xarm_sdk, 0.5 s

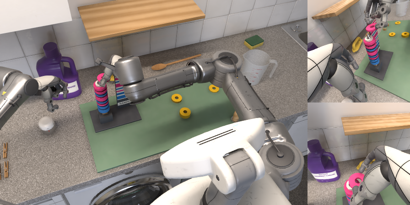R 680 65 287, 31 47 -83, 83 -56 -1, 23, tips 15 22 122, 17 75 123, 7 48 68, -11 46 61. L 653 237 245, -18 -19 -97, -72 69 0, 23, tips 15 -23 122, 17 -78 124, 7 -48 80, -11 -44 71. Camera -78 221 1054, 57 -28 -77, -41 -91 3
right.set_servo_cartesian([680.0, 65.4, 287.2, -179.6, -34.4, 55.8])
right.set_gripper_position(190)
right.move_thumb(15.0, 22.1, 121.9)
right.move_index(17.3, 74.6, 123.2)
right.move_middle(6.8, 48.4, 67.9)
right.move_ring(-11.2, 45.9, 60.6)
left.set_servo_cartesian([653.0, 237.4, 245.5, -179.9, -15.2, -133.6])
left.set_gripper_position(190)
left.move_thumb(15.2, -23.5, 122.2)
left.move_index(17.3, -78.1, 123.9)
left.move_middle(6.6, -47.5, 79.7)
left.move_ring(-10.8, -43.6, 71.0)

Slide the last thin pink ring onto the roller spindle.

right.set_servo_cartesian([695.4, 83.7, 282.9, -179.9, -34.9, 55.3])
right.set_gripper_position(67)
right.move_thumb(14.7, 29.5, 120.7)
right.move_index(18.3, 67.2, 120.6)
right.move_middle(6.8, 48.5, 67.8)
right.move_ring(-11.1, 45.6, 61.0)
left.set_servo_cartesian([652.9, 236.5, 245.1, -180.0, -15.1, -133.6])
left.set_gripper_position(187)
left.move_thumb(15.0, -23.2, 122.2)
left.move_index(17.3, -77.7, 123.9)
left.move_middle(6.6, -47.6, 79.7)
left.move_ring(-10.7, -43.5, 70.9)
